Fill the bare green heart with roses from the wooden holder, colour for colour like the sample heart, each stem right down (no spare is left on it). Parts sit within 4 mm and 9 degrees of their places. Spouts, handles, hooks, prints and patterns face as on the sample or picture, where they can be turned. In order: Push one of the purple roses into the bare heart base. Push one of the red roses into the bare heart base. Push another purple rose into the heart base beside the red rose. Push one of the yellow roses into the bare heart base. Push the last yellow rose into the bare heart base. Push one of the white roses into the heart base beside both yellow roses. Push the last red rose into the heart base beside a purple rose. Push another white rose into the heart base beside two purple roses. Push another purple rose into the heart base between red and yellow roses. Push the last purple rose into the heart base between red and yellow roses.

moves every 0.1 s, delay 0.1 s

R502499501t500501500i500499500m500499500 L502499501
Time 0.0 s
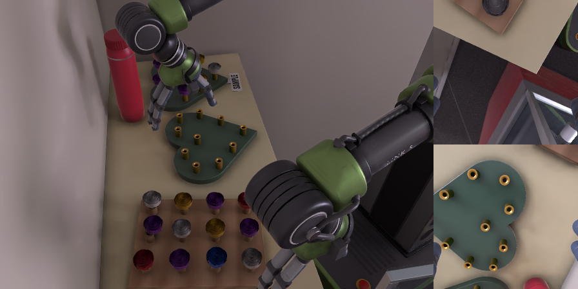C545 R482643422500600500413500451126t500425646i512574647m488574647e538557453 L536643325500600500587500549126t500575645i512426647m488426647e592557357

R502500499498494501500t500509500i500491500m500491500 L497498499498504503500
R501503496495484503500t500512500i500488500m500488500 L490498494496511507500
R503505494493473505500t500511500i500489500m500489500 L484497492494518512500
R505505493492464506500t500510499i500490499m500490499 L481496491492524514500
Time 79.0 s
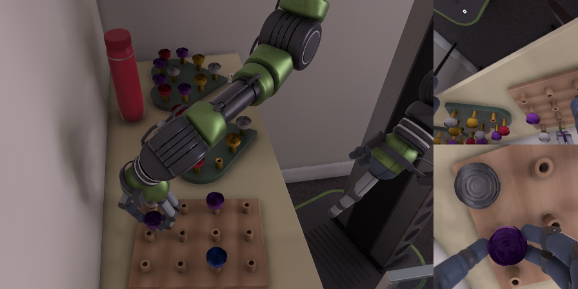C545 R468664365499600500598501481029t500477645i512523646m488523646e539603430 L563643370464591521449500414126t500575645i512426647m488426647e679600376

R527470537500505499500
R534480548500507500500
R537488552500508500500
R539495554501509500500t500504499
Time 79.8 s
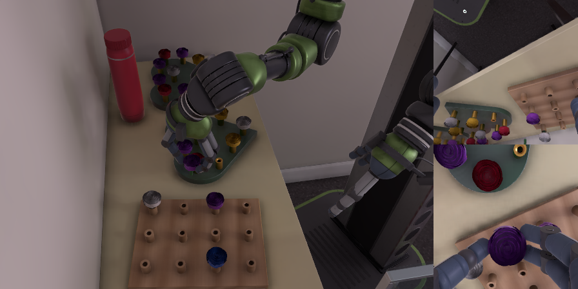C545 R489652394500600500594500465028t500477644i512522646m488522646e557616454 L563643370464591521449500414126t500575645i512426647m488426647e679600376

R533514546501507500500
R524518534i500497499
R515519521501502499500
R507514510
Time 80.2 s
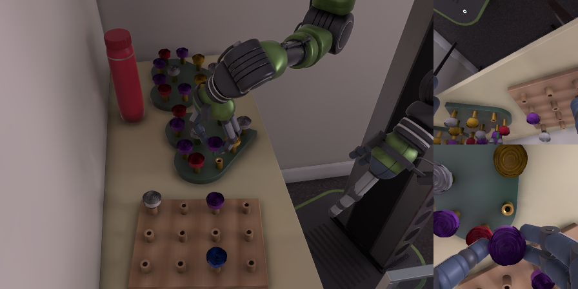C545 R500656410499600500590500457027t500477644i512522646m488522646e568618469 L563643370463591521449500414126t500575645i512426647m488426647e679600376

hold
hold
hold
hold
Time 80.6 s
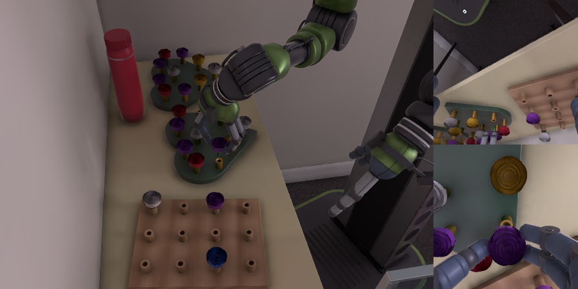C545 R502660412500600500590500457027t500477644i512522646m488521646e570618472 L563643370464591521449500414126t500575645i512426647m488426647e679600376

R502502500
R502504500
R502507500
R501510500
R501514500
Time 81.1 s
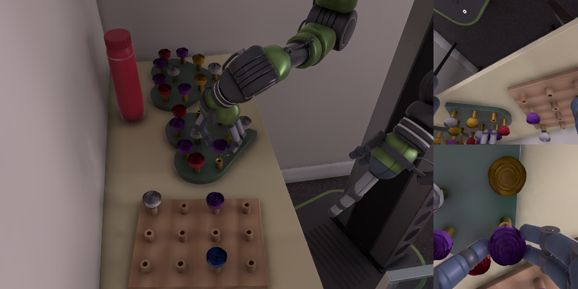C545 R503662412500600501590500457027t500477644i512522646m488521646e570618472 L563643370464591521449500414126t500575645i512426647m488426647e679600376

R500517500
R500518501
R500516501
R500511501
